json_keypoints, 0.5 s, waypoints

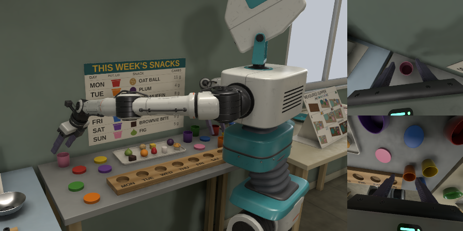R 386 -260 86, -46 12 -88, -26 -97 0, 72. L 764 408 87, 58 16 -80, 26 -97 0, 72. Base. Camera -425 1019 633, 63 -72 -30, -75 -66 2
{"right": {"points": [441.3, -275.0, 191.8, 397.8, -215.9, 86.4, 374.2, -304.4, 86.3]}, "left": {"points": [693.9, 389.5, 182.6, 775.8, 363.9, 87.0, 752.2, 452.4, 86.9]}, "base": [0.0, 0.0, 0.000]}

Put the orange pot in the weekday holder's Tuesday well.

{"right": {"points": [432.4, -283.6, 191.2, 380.1, -222.0, 91.4, 356.5, -310.5, 91.2]}, "left": {"points": [693.9, 389.3, 182.5, 775.9, 363.7, 87.0, 752.2, 452.2, 86.8]}}
